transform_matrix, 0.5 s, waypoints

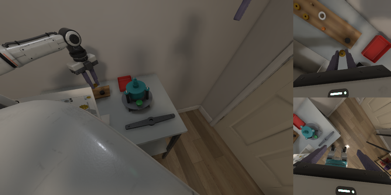R 439 -31 1335, 0 0 -100, 0 -100 0, 128. L 328 567 971, 0 0 -100, 100 8 0, 26. Base. Head 35 48. Camera 135 45 1364, 55 38 -74, 57 -82 0
right matrix: 1.000 0.000 0.001 0.439 0.000 -1.000 0.000 -0.031 0.001 0.000 -1.000 1.335; gripper: 0.128
left matrix: -0.081 0.997 0.001 0.328 0.997 0.081 0.004 0.567 0.004 0.002 -1.000 0.971; gripper: 0.026
base: 0.000 0.000 0.000
head: 0.610 0.838

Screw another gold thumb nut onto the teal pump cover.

left matrix: -0.543 0.839 0.001 0.453 0.839 0.543 -0.003 0.437 -0.003 -0.001 -1.000 1.019; gripper: 0.014
head: 0.609 0.837
